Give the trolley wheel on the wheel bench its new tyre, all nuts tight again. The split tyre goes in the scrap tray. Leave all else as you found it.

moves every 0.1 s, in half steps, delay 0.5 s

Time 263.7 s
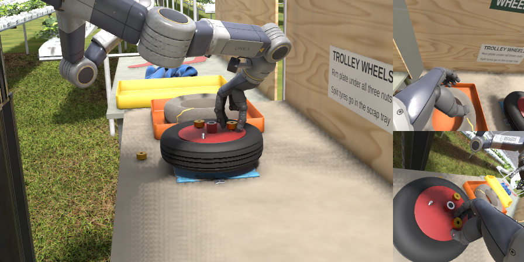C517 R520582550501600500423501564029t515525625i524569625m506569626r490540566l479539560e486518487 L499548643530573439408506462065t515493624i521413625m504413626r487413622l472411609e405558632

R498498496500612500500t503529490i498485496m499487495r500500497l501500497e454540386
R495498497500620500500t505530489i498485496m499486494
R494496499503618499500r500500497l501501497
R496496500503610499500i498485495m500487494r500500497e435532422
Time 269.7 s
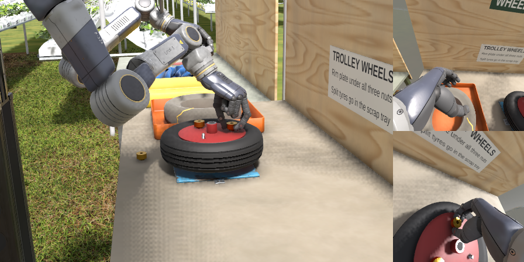C517 R519582550500600500591500458018t513530624i525564625m505562624r490543556l478542551e461549491 L499548643530573439408506462065t515493624i521413625m504413626r487413622l472411609e405558633

Rl501498505
R498498499500488500500i501500500m501502501l500499503
R498496499500466500500r500500502l500500502
R498498496500436500500r500500502l500500502e475506444
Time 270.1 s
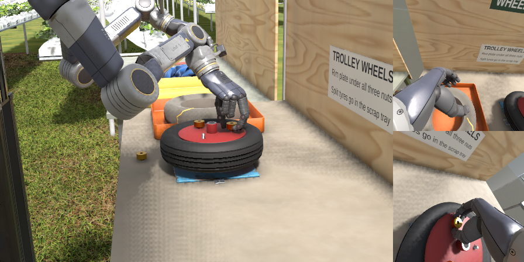C517 R519582550500600500579500439025t513527624i523568625m505566624r490542556l478542551e464548497 L499548644530573439408506462065t515493624i521413625m504413626r487413622l472411609e405558633

R497498493500406500500r500500502
R499498495500388500500r500500502e460498407
R498498496501382498500r500500502l500500502
R500498496501384498500t499499501e499460411
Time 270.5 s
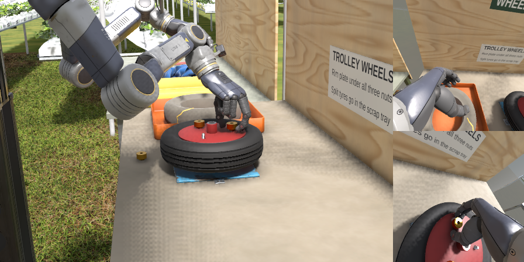C517 R519582550500600500581500442037t514521624i523573625m506573625r490541562l479539555e463548497 L499548644530573439408506462065t515493624i521413625m504413626r487413622l472411609e405558633

R501496498501392498500
R501496498500400500500r500500501l501500501
R500498500502406501500
R500498500502408501500
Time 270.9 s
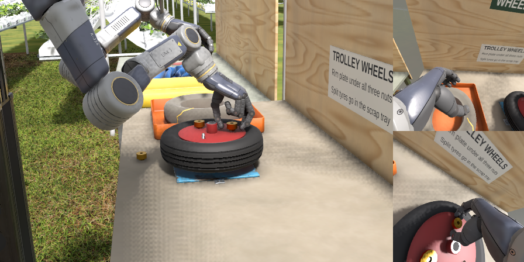C517 R519582550500600500600500503035t516522624i524572625m506573625r490541564l478539557e456549481 L499548644530573439408506462065t515493624i521413625m504413626r487413622l472411609e405558632

R499496502502406501500
R499496502502404501500
R497498501500400500500
R497498501500390500500
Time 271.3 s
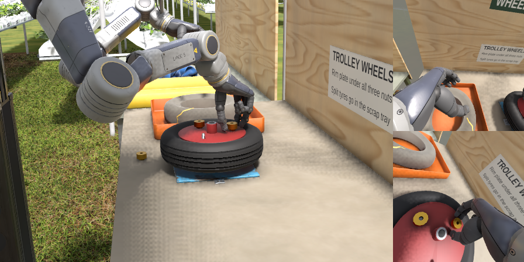C517 R519582550501600499566500575036t515521625i524572625m506573625r490541566l478539559e460538465 L499548643530573439408506462065t515493624i521413625m504413626r487413622l472411609e405558633

R497498501500382500500t500506500i500495500m500496500
R500498500501380498500i500489500m500489500e567446610
R500500500501388498500t500506500i500495500
R498500499500410500500t500506500i500495500m500495500
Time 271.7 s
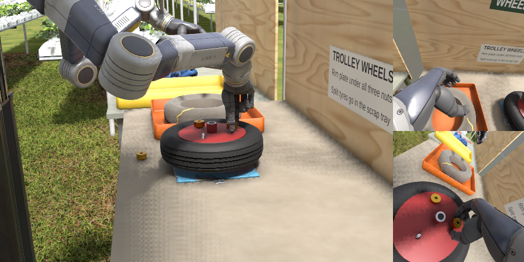C517 R519581550500600499511501599036t515521625i524572625m506573625r490541566l479539559e470529467 L499548643530573439408506462065t515493624i521413625m504413626r487413622l472411609e405558633

R498500496499444502500t500501500i499498500m500500499
R499498495500494500500t501513496i499492498m500496498r500500498l500500499
R499498495499542497500t502523492i498487496m500490496r500500497l500500497e493510456
R498500496499582497500
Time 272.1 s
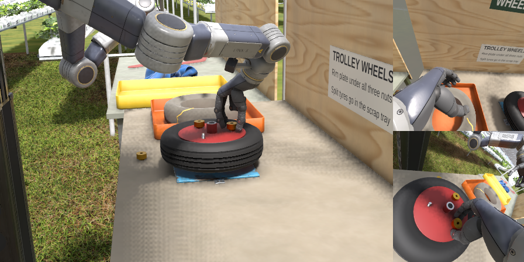C517 R519582550501600500426500567028t515525625i524568626m506569625r490541566l479539559e485520486 L499548643530573439408506462065t515493624i521413625m504413626r487413622l472411609e405558633

R497498498500608500500i498487496m499489496r500500497e457542393
R497498498502618501500t504524491i498486495m499488495r500500497l501501498
R497498498503618499500t504527489i497485494m499487494l501501498e431544401
R496496500503610499500t505529488i497485494m500487494r500500497l501501498
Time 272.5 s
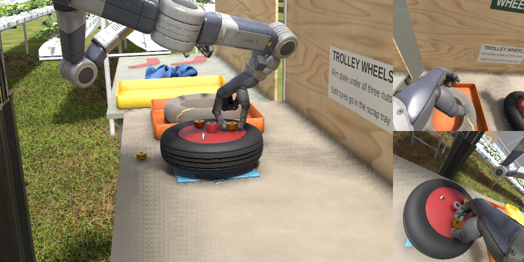C517 R519581550500600500405500532022t515528625i524565626m506564625r490541566l479539559e489515498 L499548644530573439408506462065t515493624i521413625m504413626r487413622l472411609e405558633

R497496501503602499500i497485495r500500497l500500498
R497496501500596500500l500500498
R498496499500592500500r500501497l500500498
R497496501501590498500
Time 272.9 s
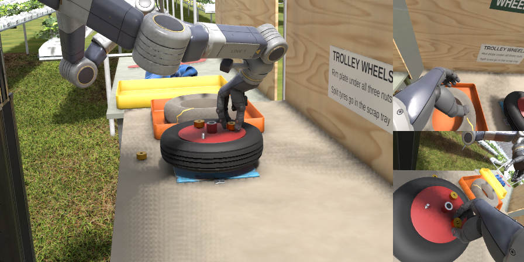C517 R519582550500600499450501587019t514529624i524564625m506563625r490540562l479539556e480523478 L499548643530573439408506462065t515493624i521413625m504413626r487413622l472411609e405558633

R496498500501592498500
R496498500501594498500t504528489i497484494r499501499l500501499
R497498501501600498500e475558557
R496498502500610500500
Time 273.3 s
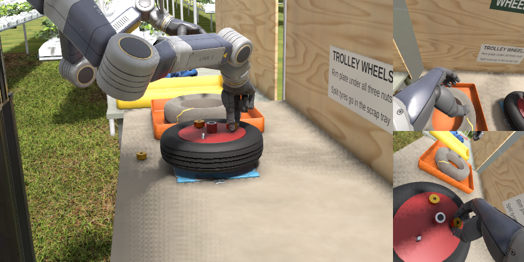C517 R519582550500600499525501597019t514530624i524564625m506563624r490540559l479540553e467530464 L499548643530573439408506462065t515493624i521413625m504413626r487413622l472411609e405558632

R496498502500618500500r500501499l500501499e514536594
R496500502500620500500
R496500502498608499500t502516495i499491497m500493497e541500596
R497500501498582499500t500502500i500499500m500499500r500499501l500499501
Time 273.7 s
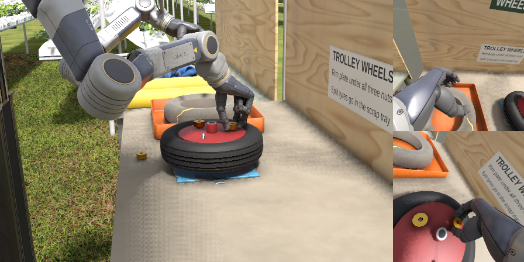C517 R519582549500600500575500566019t515530624i524565625m506563624r491541557l479540552e458540467 L499548643530573439408506462065t515493624i521413625m504413626r487413622l472411609e405558632

R497498501498542499500t500499500i500501500m500501500
R497498501500492500500t501498500i500503500m500503500
R498498499499446502500t501497500i500504500m500503500
R498498496499408502500t501493500i500507500m500507500r500500502l501500501e468502421
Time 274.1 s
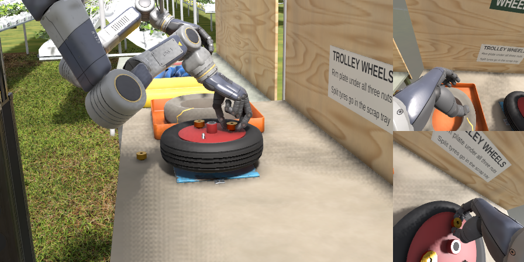C517 R519582550500600501597501477019t515530624i523564625m506563624r490543556l478542551e460548486 L499548643530573439408506462065t515493624i521413625m504413626r487413622l472411609e405558633

R498498496500388500500i500505500m500507500l501499504e465492402
R498498496501382498500m500504500r500499506l501499503
R499498497501384498500t500499500l501498504e496460409
R499498497500394500500r500500503l501498503
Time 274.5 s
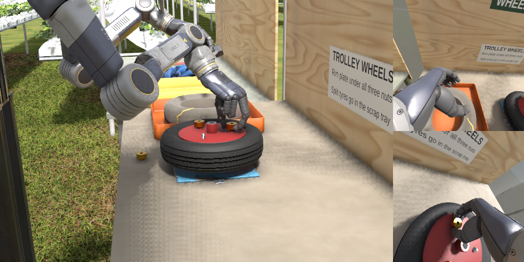C517 R519582550501600500585500448023t514528624i524566625m506566625r490541557l478541552e463547494 L499548644530573439408506462065t515493624i521413625m504413626r487413622l472411609e405558633

R501498498500402500500r500500502
R500498500500406500500r500500502l500500502
R500496500502410501500
R500496500502412501500r500500502
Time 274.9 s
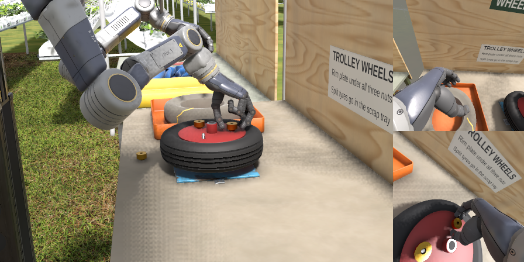C517 R519582550500600500598500522035t515522624i524572625m506573625r490541560l479540554e457546476 L499548643530573439408506462065t515493624i521413625m504413626r487413622l472411609e405558632

R500496500502410501500l500501501
R499498502500406500500
R497500501500396500500
R498500499500386500500t500502500i500498500m500499500e568460589
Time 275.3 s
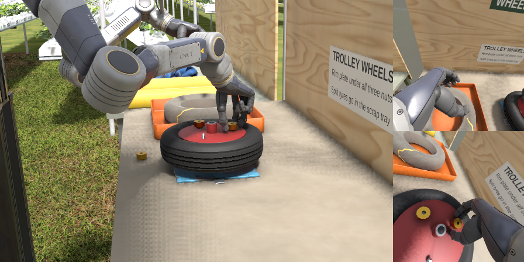C517 R519582550500600499555501583036t515521624i524572625m506572625r490540564l479538558e463533463 L499548643530573439408506462065t515493624i521413625m504413626r487413622l472411609e405558633

R500498500500382500500t500510500i500490500m500491500
R500498500501382498500t500505500i500498500m500499500
R497500501502400501500t500501500i500499500m501500500
R498500499500426500500t500499500i500499500m500496500e523466583
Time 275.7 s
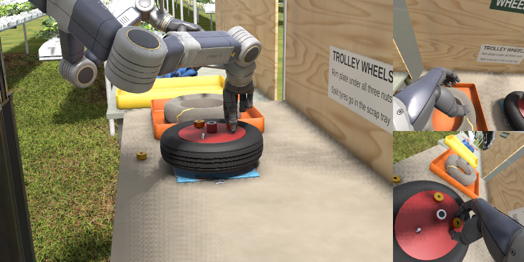C517 R519581550500600499500501600036t515521624i524572625m506572625r490540566l479539559e473526468 L499548643530573439408506462065t515493624i521413625m504413626r487413622l472411609e405558633

R498500496498474499500i500499500m500496500
R499498495498524499500m500495500
R497498493500568500500t500504499i500497499
R499498495501600498500t501516496i499492498m500494498r500500498l500500499
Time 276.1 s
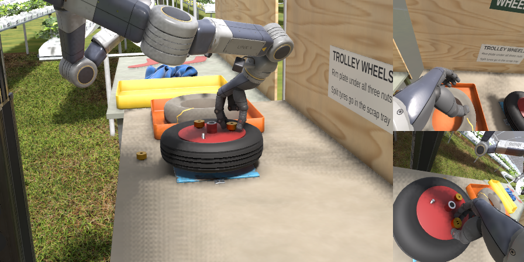C517 R519582550501600500418501557024t515527624i524567626m506567625r490540566l479539559e487518489 L499548643530573439408506462065t515493624i521413625m504413626r487413622l472411609e405558632

R498498496501616498500t503526491i498486496m499489495r500500497l500500497e447544385
R497498498500620500500t504529488i498485495m499486493l501500497
R497498501502614501500t504528489i498485495r500500497e435534413
R497496501503606499500i498484495m500485494r500500497l501501498
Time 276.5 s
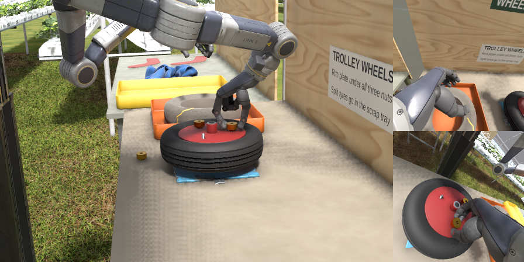C517 R519582550500600500407500537025t515526624i524567626m506565625r490540566l479539559e489514497 L499548644530573439408506462065t515493624i521413625m504413626r487413622l472411609e405558632

R496496502501598498500i497485495m500486494l500501498e439540457
R497496501501594498500r500500497l500500498
R498496499503590499500l500500498e453542493
R498498499501590498500t505528489r500501497l500501498
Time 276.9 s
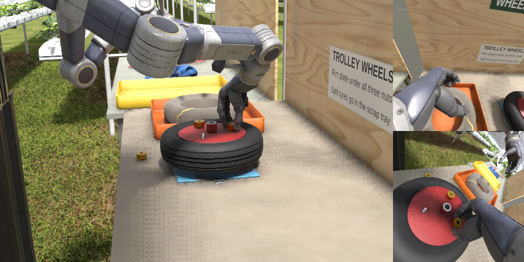C517 R519582550500600499463501593019t514530623i524565625m506564625r490540563l479539557e478523474 L499548643530573439408506462065t515493624i521413625m504413626r487413622l472411609e405558633

R498498499500594500500
R498498499500598500500
R497500501500606500500r499501498l500501498
R497500501500616500500e506540592
